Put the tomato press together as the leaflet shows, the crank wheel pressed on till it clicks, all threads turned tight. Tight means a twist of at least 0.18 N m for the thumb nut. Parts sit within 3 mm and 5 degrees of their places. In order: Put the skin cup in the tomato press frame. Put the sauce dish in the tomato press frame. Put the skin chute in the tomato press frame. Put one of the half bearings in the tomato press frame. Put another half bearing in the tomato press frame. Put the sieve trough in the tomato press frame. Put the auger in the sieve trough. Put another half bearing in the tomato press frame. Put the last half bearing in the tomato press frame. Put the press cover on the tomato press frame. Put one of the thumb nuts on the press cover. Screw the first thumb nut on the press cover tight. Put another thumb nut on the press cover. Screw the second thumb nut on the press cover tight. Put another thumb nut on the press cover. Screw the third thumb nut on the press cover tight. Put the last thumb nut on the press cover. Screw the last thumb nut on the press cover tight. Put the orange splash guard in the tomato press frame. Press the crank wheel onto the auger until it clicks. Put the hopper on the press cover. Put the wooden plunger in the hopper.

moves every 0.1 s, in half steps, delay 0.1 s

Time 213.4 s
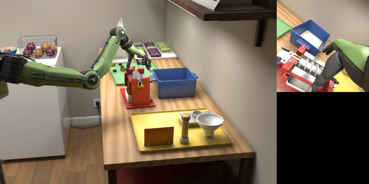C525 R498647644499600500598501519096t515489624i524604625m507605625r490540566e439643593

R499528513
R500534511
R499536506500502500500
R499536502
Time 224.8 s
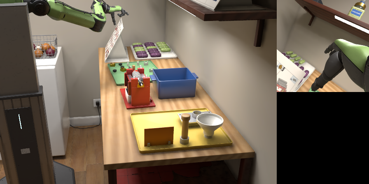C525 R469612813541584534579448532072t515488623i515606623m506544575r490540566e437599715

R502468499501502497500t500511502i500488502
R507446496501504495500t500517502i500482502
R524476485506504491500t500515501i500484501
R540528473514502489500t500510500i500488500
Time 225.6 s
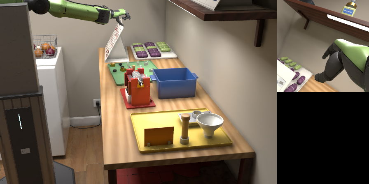C525 R478621806544576548572438531034t515513625i515579625m506544574r490540566e446583704

R493594485498476515500t500502500i500498500m500499500r500500501
R494600483495476522500t500503500r500500501
R501600478491476527500t500504500i500496500r500500501e500462512
R504594476487478529500t500501500i500501500e500490500
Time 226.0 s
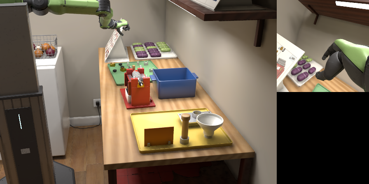C525 R476638804526582551574449544027t515517624i515575625m506543574r490540566e448573705

R506588471487480529500e502518485
R508582463488482531500m500501500e504524479
R508572455487480529500e502514485
R506566452487482529500e502512485
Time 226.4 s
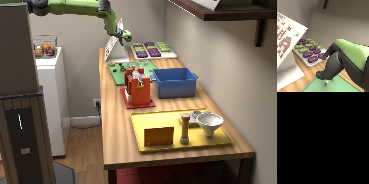C525 R477656796500589545575470559027t515518624i515576625m506544574r490540566e448578701

R504560446486484532500
R503556440486484532500
R502548433486484532500
R500542427486486532500
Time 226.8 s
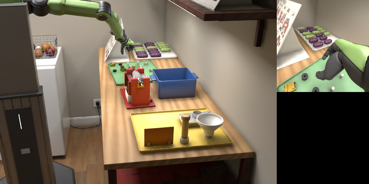C525 R477668783475590535572493569027t515518624i515576625m506544574r490540566e449581698

R500534423486488532500
R498528419486490532500
R498530419488494526500
R496536425493498519500
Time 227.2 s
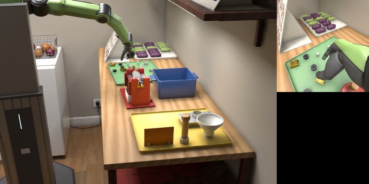C525 R476676764452585524566516574027t515518624i515576625m506544574r490540566e449583693

R493548450499506503500
R492554479504512488500
R493536497505510485500
hold
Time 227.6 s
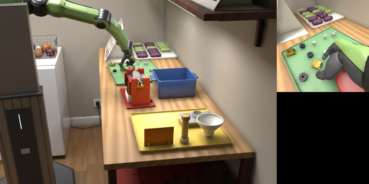C525 R475684760458586528570512570027t515518624i515576625m506544574r490540566e448590686

hold
hold
R495506510505504497500
R489512521509508492500
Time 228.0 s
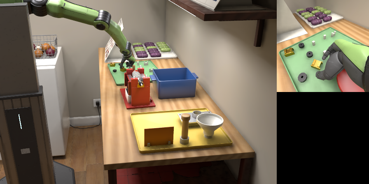C525 R474685761460586531572508569027t515518624i515576625m506544574r490540566e448591686

R488520523511508491500
R489524521511506491500
R494526513510506494500
R496520505507504496500
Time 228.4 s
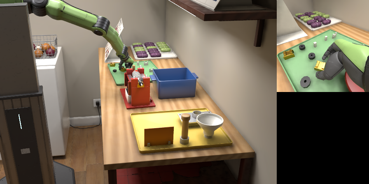C525 R473689765466586538575501566027t515518624i515576625m506544574r490540566e445600683

R497512499
hold
R500500500
hold
Rt500505500i500496500
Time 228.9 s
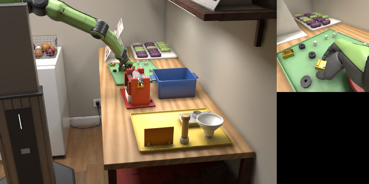C525 R473691765467586539576499566027t515518624i515576625m506544574r490540566e444603682

Rt500512500i500488500
Rt500512500
Rt500502500i500498500
Rt501507498i501493498m500500498r500500498
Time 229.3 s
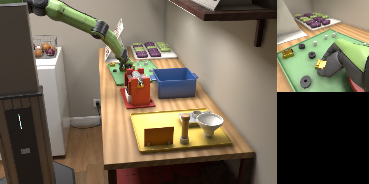C525 R473691765467586539576499565015t515526625i515568626m506544574r490540566e444603682

Rt501514496i502486496m500500497r500500497
R500496500t501519494i502481494
R503482501497498502500i502483495m500500497r500500497
R504466500494496506500t502518495m500500497r500500497
R504446502488492512500t502517495m500500497
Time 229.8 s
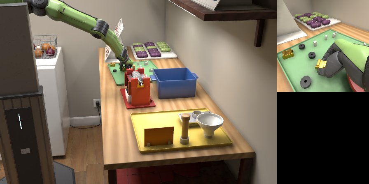C525 R473689765466586538575501566011t515529624i515565625m507544571r490540562e446598684

R501438506485486514500m500500497r500500497
R500448512486484504500m500500497
R500468516490484492500m500500497r500501497
R501486521495486477500
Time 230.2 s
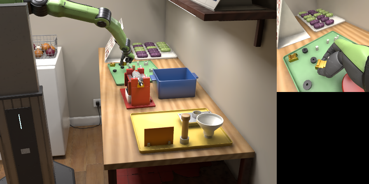C525 R474678767459587526568511572011t515529624i515566625m507544567r490540559e449584692

R503500520499488468500m500500497r500501498
R501504518500490465500
R501502518500492465500
R503498517497492464500m500501499r500501499
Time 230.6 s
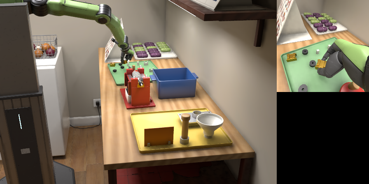C525 R475678770477595522563498578011t515529624i515566625m507544564r490541557e449583693

R501498513497492464500
R501494513495494465500
R502492511495494465500
R502490508493494465500
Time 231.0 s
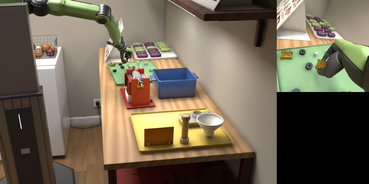C525 R476678773501598518556484581012t515529624i515566625m507545563r490542556e449583694

R500488504492494463500
R499484505490496464500
R499482503489496467500
R499480498489496467500
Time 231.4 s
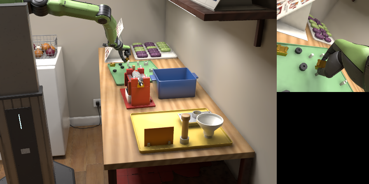C525 R478675774529595511547476585012t515529624i515566625m507545563r490542556e449584694

R499478498486498466500
R497476495486498466500
R496474493485498467500
R495470491483500468500
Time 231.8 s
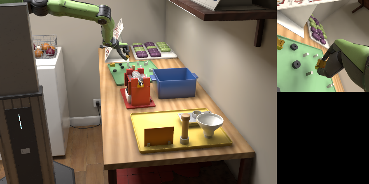C525 R478670773548588503540474588012t515529624i515565625m507545563r490542556e449584695

R493470488481502469500
R492468484480502468500
R491464482479502469500
R489462481478504471500
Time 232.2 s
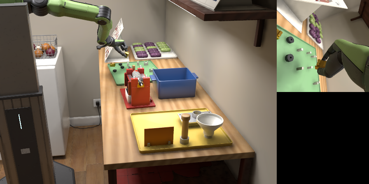C525 R478663770567574492536478591012t515529624i515565625m507545563r490542556e448585695

R488462480478504471500
R487460475476506472500
R486456473474506473500
R482456471475508475500
